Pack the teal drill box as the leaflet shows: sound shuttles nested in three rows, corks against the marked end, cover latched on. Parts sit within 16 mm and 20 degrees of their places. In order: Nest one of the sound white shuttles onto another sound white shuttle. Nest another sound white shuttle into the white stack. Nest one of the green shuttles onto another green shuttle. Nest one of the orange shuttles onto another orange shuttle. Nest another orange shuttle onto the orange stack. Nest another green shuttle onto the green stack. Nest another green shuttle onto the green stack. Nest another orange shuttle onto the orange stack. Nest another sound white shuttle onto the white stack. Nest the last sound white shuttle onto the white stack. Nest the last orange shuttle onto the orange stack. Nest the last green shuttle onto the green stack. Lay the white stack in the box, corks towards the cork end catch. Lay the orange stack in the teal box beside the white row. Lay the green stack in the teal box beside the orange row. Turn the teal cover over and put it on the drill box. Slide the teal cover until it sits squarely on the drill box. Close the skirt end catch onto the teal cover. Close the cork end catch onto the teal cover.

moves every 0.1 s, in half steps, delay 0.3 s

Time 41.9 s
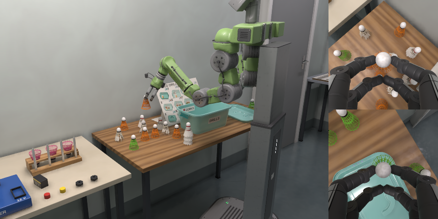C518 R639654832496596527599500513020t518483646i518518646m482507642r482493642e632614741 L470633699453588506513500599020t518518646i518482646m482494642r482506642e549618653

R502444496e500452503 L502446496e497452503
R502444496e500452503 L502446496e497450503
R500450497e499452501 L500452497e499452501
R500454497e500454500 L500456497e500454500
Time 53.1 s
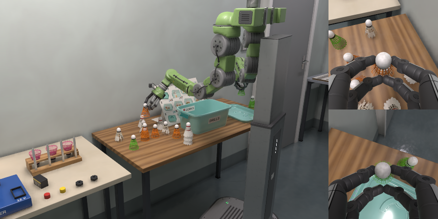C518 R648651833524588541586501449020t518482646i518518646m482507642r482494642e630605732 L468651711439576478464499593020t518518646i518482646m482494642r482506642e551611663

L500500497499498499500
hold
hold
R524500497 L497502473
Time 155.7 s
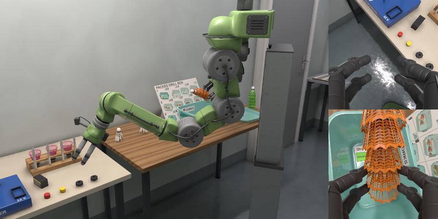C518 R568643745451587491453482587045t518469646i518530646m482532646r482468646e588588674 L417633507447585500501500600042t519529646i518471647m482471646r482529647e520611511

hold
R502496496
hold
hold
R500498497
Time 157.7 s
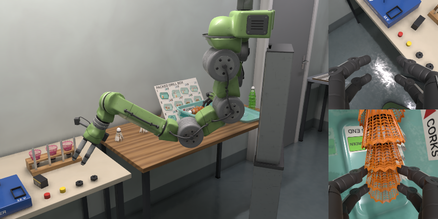C518 R568672741460591506454473584045t518469646i518530646m482532646r482468646e585607661 L417633507447585500500500600042t519529646i518471647m482471646r482529647e520611511

R492516500519502486500
R490510501519502486500
R491506502518502487500
R493504501515502490500
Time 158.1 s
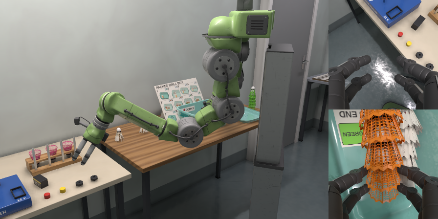C518 R567682741471594518451469582045t518469646i518530646m482532646r482468646e582613653 L417633507447585500500500600042t519529646i518471647m482471646r482529647e520611511

R494504500512500492500
R496502498509500495500t500502500i500497500m500494499r500506499
R499500499t500501500i500499500m500498500r500502500
Rt500499500i500501500m500501500r500499500
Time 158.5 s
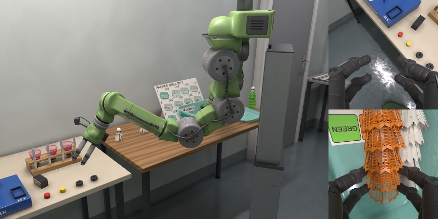C518 R565684742480594529449465578045t518469646i518530646m482532646r482468646e579617647 L417633507447585500500500600042t519529646i518471647m482471646r482529647e520611511

R500498497501500499500i500501500m500501500r500499500
Rt500498500i500502500m500502500r500498500
Rt500498500i500502500
R501498499
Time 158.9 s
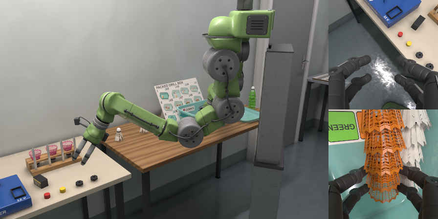C518 R565685742482593533448463577046t518469646i518531646m482533646r482467646e578618645 L417633507447585500501500600042t519529646i518471647m482471646r482529647e520611511

hold
R501496499i500501500
R503486495t500499500i500501500
R506470489i500502500
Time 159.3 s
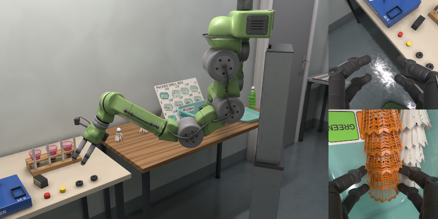C518 R565685742483593533448463577050t518467646i518533646m482534646r482465646e578618644 L417633507447585500500500600042t519529646i518471647m482471646r482529647e520611511

R509454484
R510440481497500503500
R508426488490498506500e505490514
R504416496480496510500e507474544
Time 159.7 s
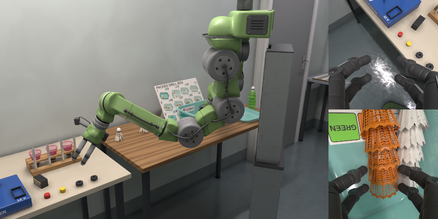C518 R565682741483593533448463577052t518466646i518534646m482534646r482465646e578619643 L417633507447585500500500600042t519529646i518471647m482471646r482529647e520611511

R500416503472494514500e509458567
R498422510468494515500
R497426511468494515500
R497424511468492515500
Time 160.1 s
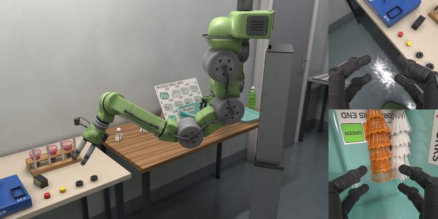C518 R566668738479594527448466578053t518466646i518535646m482534646r482465646e579617645 L417633506447585500500500600042t519529646i518471647m482471646r482529647e520611511

R497424508469492517500
R498428507471494515500
R498440504475496511500
R498450504480496510500
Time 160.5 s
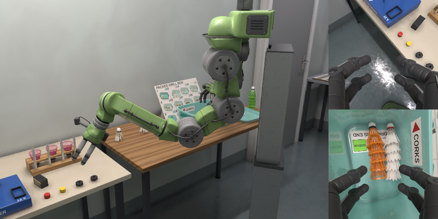C518 R565653740468595505448478582053t518466646i518535646m482534646r482465646e582604660 L417633507447585500501500600042t519529646i518471647m482471646r482529647e520611511

R498464504484496509500
R499472501490498506500
R501484499494498503500
hold
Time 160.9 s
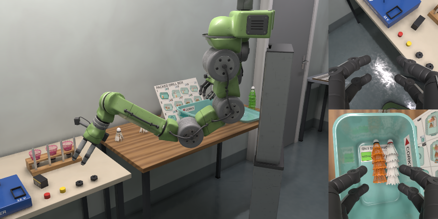C518 R564640741460591487446488583053t518466646i518535646m482534646r482465646e584589672 L417633507447585500501500600042t519529646i518471647m482471646r482529647e520611511

hold
hold
R499496493500510500500t500497500i500503500m500503500r500497500
R495496488500520503500t500491500i500509500m500509500r500492500
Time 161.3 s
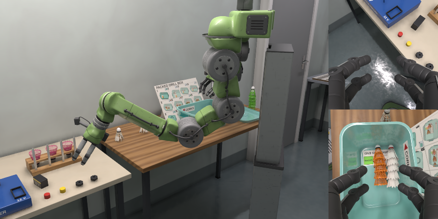C518 R564637741458589482445491583053t518466646i518535646m482534646r482465646e585584676 L417633507447585500501500600042t519529646i518471647m482471646r482529647e520611511

R494496484498528504500t500491500m500509500r500491500
R492494483498532504500
R491494481498536504500r500497500
R491496481497538505500
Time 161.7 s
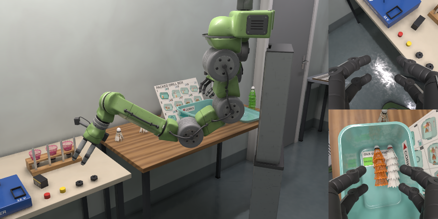C518 R563637741456588484451491587059t518462646i518538646m482537646r482462646e585586673 L417633507447585500500500600042t519529646i518471647m482471646r482529647e520611511

R491496481496538504500
R491496481496538504500e495532456
R488496481497536505500e494534454
R488496481498536504500e493530453
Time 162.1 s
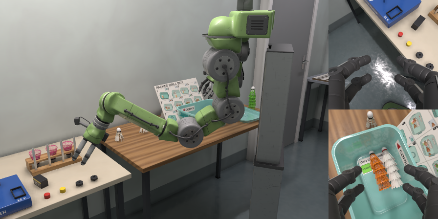C518 R561636738451587495475491596071t518456646i518543646m482543646r482456647e585592664 L417633507447585500500500600042t519529646i518471647m482471646r482529647e520611511

R491496481498538504500e493526453
R491496481497538505500e491526451
R490496480497538505500e491524454
R488496481498538504500e490522453
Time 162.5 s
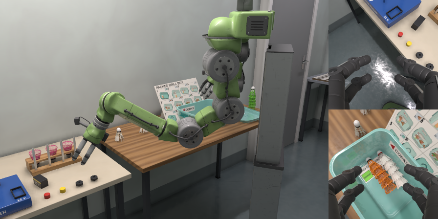C518 R559635735449586508502493600071t518456646i518543646m482543646r482456647e584598655 L417633507447585500500500600042t519529646i518471647m482471646r482529647e520611511

R490496482498538504500e490520453
R491496481498536504500e490518456
R491496481497536505500e490516456
R488496481497536505500e488514457
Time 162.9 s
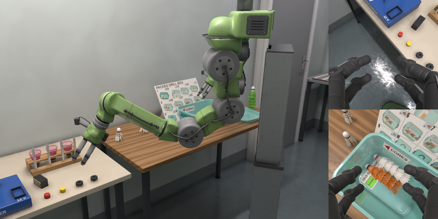C518 R556635731450584521531495595071t518456646i518543646m482543646r482456647e582603645 L417633507447585500500500600042t519529646i518471647m482471646r482529647e520611511

R491496484498534504500e489512461
R492496485497530503500e492510467
R492496488499524501500e493508474
R495498491500518503500e495506480
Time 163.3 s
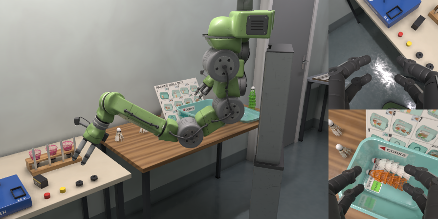C518 R554634728455583532555498583071t518456646i518543646m482543646r482456647e580606635 L417633507447585500500500600042t519529646i518471647m482471646r482529647e520611511

R499498496500510503500e498504489
R501498499
hold
hold
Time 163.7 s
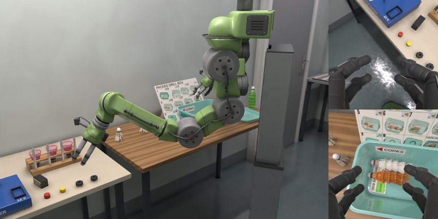C518 R552634726460583539570500572071t518456646i518543646m482543646r482456647e579608629 L416633507447585500500500600042t519529646i518471647m482471646r482529647e520611511

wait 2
B499497499
B497492498
B496486497
B494480495
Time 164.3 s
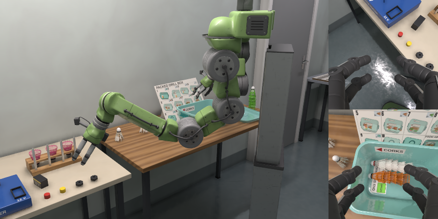C518 R552634726460583540571500571071t518456646i518543646m482543646r482456647e579608629 L417633507447585500501500600042t519529646i518471647m482471646r482529647e520611511

B492473494
B490468492
R505502503 B488463491
B487459490
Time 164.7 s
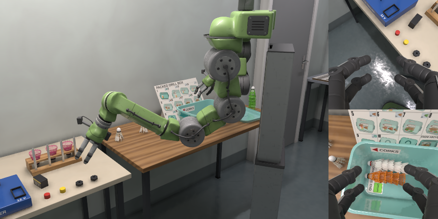C518 R557633730461583540571500570071t518456646i518543646m482543646r482456647e583608634 L419634512447585501501499600042t519529646i518471647m482471646r482529647e523611516

B485454489
B484450488
B482445487
B482442486
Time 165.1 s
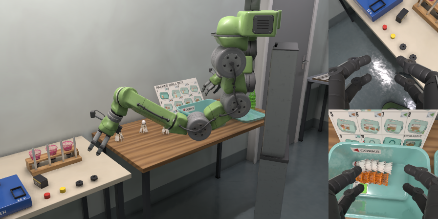C518 R571633744462583541573500568071t518456646i518543646m482543646r482456647e594608646 L428634529447585502504500600042t519529646i518471647m482471646r482529647e532611530

B481440485
B480438485
B479436485
B479434484
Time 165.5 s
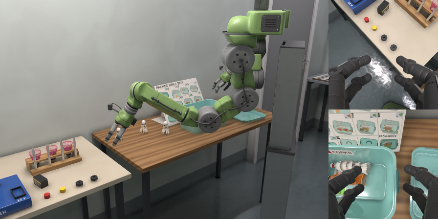C518 R593633762463583542576500565071t518456646i518543646m482543646r482456647e612608664 L441634553447585504508500600042t519529646i518471647m482471646r482529647e545611551

B478433484
B478433484
B479434484
B479435484
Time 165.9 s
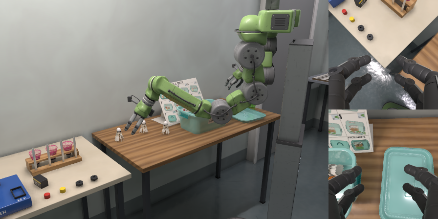C518 R619633784465583544578500562071t518456646i518543646m482543646r482456647e634608685 L459633582448585507512500599042t519529646i518471647m482471646r482529647e562611575

B479436484
B480438485
B481441486
B482443486
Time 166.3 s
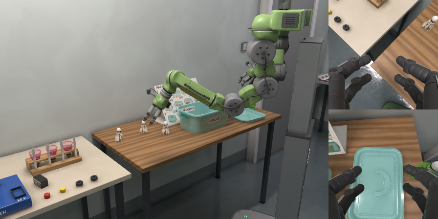C518 R649634806467583545581500558071t518456646i518543646m482543646r482456647e659608706 L479633612448585509517500599042t519529646i518471647m482471646r482529647e581611599

B483447487
B484450488
B486455489
B487459490
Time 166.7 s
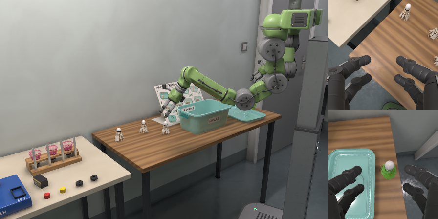C518 R676634824469583547584500555071t518456646i518543646m482543646r482456647e681608723 L497633637448585511521500598042t519529646i518471647m482471646r482529647e600611620

B489465492
B490470493
B492475494
B494481495
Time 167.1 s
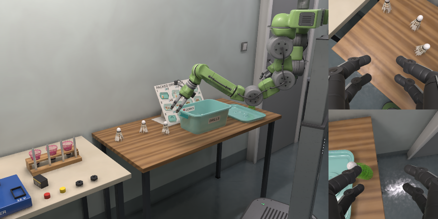C518 R697634837471583548585501552071t518456646i518543646m482543646r482456647e699608736 L513633656449585513524500597042t519529646i518471647m482471646r482529647e614611636

B496487497
B498493498
hold
hold
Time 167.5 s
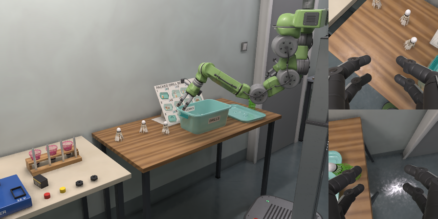C518 R709634844471583548586500550071t518456646i518543646m482543646r482456647e709608743 L522633666449585514526500597042t519529646i518471647m482471646r482529647e623611644

hold
hold
hold
hold
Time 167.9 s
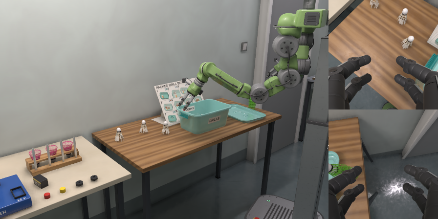C518 R711634845472583548587500550071t518456646i518543646m482543646r482456647e711608744 L523633668449585514526500596042t519529646i518471647m482471646r482529647e624611646

hold
hold
hold
R491512490504492504500
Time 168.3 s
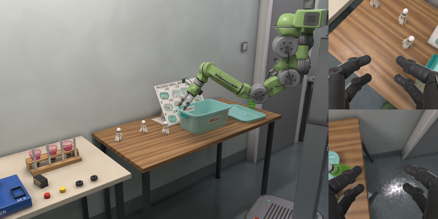C518 R711634845472583548587500550071t518456646i518543646m482543646r482456647e711608744 L523633668449585514526500596042t519529646i518471647m482471646r482529647e624611646

R484530482509486508500
R477546475513480512500
R473552473516476515500
R471558470517476517500
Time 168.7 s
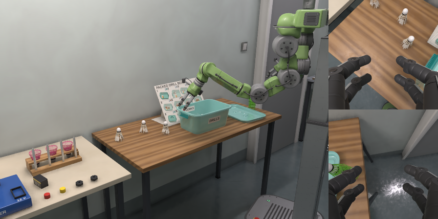C518 R710634844470582549586501552071t518456646i518543646m482543646r482456647e711609743 L523633668449585514526500596042t519529646i518471647m482471646r482529647e624611646

R466558468520478520500
R465562467523482523500
R466562468525484526500
R466564468524486527500
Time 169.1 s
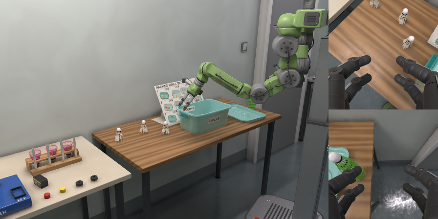C518 R704645839454573551576502565071t518456646i518543646m482543646r482456647e710615735 L523633668449585514526500596042t519529646i518471647m482471646r482529647e624611646

R466564468524488527500
R466564468524488527500
R466564468524488527500
R470556473524490524500
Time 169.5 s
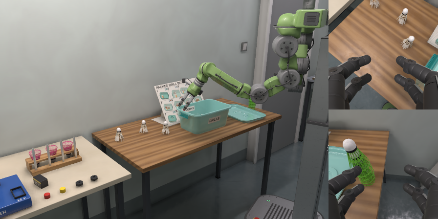C518 R696658833437554555567503574071t518456646i518543646m482543646r482456647e707620727 L523633668449585514526500596042t519529646i518471647m482471646r482529647e624611646

R475550474521492521500
R479538479516494518500
R484528485512494513500
R491516490
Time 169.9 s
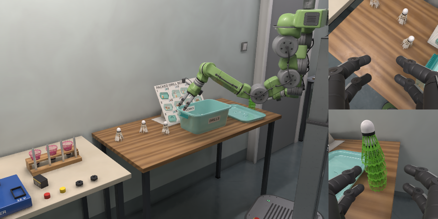C518 R688670827424532557560502580071t518456646i518543646m482543646r482456647e707624725 L523633668449585514526500596042t519529646i518471647m482471646r482529647e624611646

hold
hold
hold
R493514507
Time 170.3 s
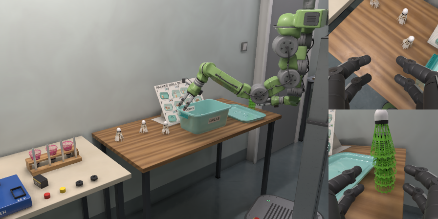C518 R684676824419519556557500582071t518456646i518543646m482543646r482456647e708626727 L523633668449585514526500596042t519529646i518471647m482471646r482529647e624611646

R482530516
R473544524
R469546528
R467538526
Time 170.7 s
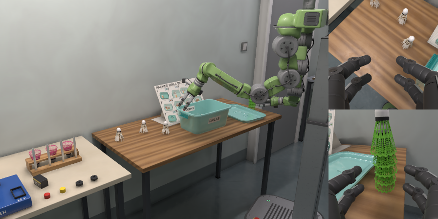C518 R683678825419519556557500582071t518456646i518543646m482544646r482456647e708626728 L523633668449585514526500596042t519529646i518471647m482471646r482529647e624611646

R469526522
R475516517
R481508512
R491502505
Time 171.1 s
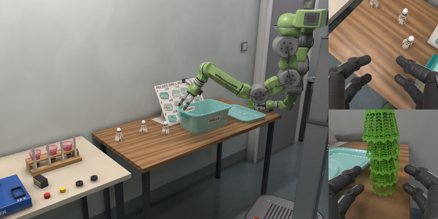C518 R676687830419519556557500582071t518456646i518543646m482544646r482456647e710627737 L523633668449585514526500596042t519529646i518471647m482471646r482529647e624611646

R497500500
hold
Rt500506500i500494500m500494500r500506500
Rt500512500i500488500m500489500r500511500
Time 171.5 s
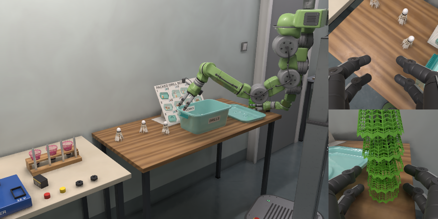C518 R672689833419519556557500582071t518456646i518543646m482544646r482456647e710626741 L523633668449585514526500596042t519529646i518471647m482471646r482529647e624611646

Rt500512500i500488500m500488500r500512500
Rt500512500i500488500m500488500r500512500
Rt500502500i500496500m500496500r500504500
Rt500504499i500493499m500492499r500508499
Rm500492498r500508498
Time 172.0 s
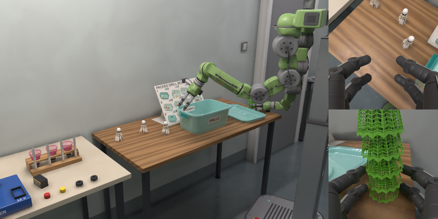C518 R672689833419519556557500582052t518466646i518534646m482535646r482465647e710626741 L523633668449585514526500596042t519529646i518471647m482471646r482529647e624611646

hold
hold
R500472497500498500500
R496444493500494500500
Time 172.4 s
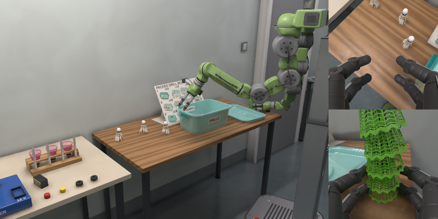C518 R672689833419519556557500582046t518469646i518531646m482532647r482468647e710626741 L523633668449585514526500596042t519529646i518471647m482471646r482529647e624611646

R483430481500484500500
R467428466501472499500
R454428458500464497500
R452428455499462499500
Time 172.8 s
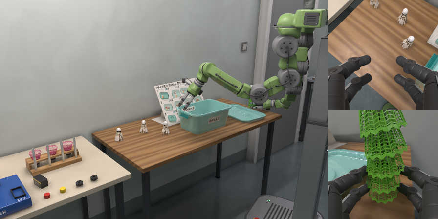C518 R672684832419520555556500583045t518470646i518531646m482532646r482468646e709626737 L523633668449585514526500596042t519529646i518471647m482471646r482529647e624611646

R449428455499460499500
R447428453499460499500
R445428450499460499500
R444432446499460499500
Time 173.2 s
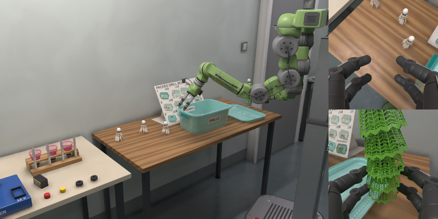C518 R663669824409522535536499593045t518470646i518531646m482532646r482468646e707625732 L523633668449585514526500596042t519529646i518471647m482471646r482529647e624611646

R441440443500460494500
R437446441499462490500
R431456438499462487500
R429464435501462486500
